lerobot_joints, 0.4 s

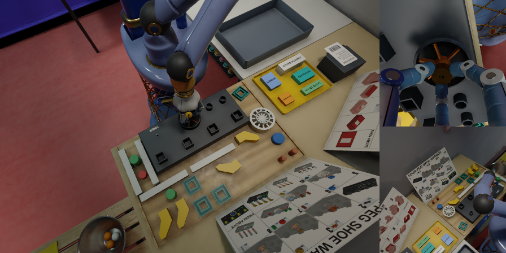R joints -61 52 -89 137 66 62 159, 368 -47 97, 5 0 -100, -66 75 -3, 22, tips 0 -20 147, 16 9 146, -16 8 146. Torso joints 516. Base. Camera 670 -166 726, -37 14 -92, 48 87 -6
{"j1.pos": -61.2, "j2.pos": 52.3, "j3.pos": -88.8, "j4.pos": 137.2, "j5.pos": 65.8, "j6.pos": 61.8, "j7.pos": 158.5, "grip.pos": 15, "thumb_x.pos": 0.0, "thumb_y.pos": -20.1, "thumb_z.pos": 147.3, "index_x.pos": 16.2, "index_y.pos": 8.8, "index_z.pos": 145.5, "middle_x.pos": -16.4, "middle_y.pos": 7.5, "middle_z.pos": 146.4, "t1.pos": 516.4, "forward.pos": 0.0, "left.pos": 0.0, "turn_left.pos": 0.0}

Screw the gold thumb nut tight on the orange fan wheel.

{"j1.pos": -60.9, "j2.pos": 52.2, "j3.pos": -88.7, "j4.pos": 137.2, "j5.pos": 65.8, "j6.pos": 61.9, "j7.pos": 158.4, "grip.pos": 5, "thumb_x.pos": 0.0, "thumb_y.pos": -6.8, "thumb_z.pos": 141.2, "index_x.pos": 3.1, "index_y.pos": 3.2, "index_z.pos": 138.7, "middle_x.pos": -3.9, "middle_y.pos": 0.0, "middle_z.pos": 140.2, "t1.pos": 516.2, "forward.pos": 0.2, "left.pos": 0.1, "turn_left.pos": 0.0}
